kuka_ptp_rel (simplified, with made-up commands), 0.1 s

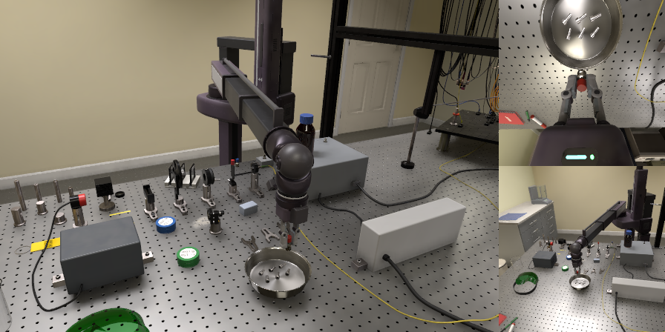R joints -52 291 294 0 -90 -14, 710 838 149, 1 0 -100, -91 41 -1, 14. Torso joints 719. Camera 1282 1195 630, -70 -58 -41, -64 76 1

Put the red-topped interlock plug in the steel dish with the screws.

GRIP(0.0)
SET_torso({t1 -9.9})
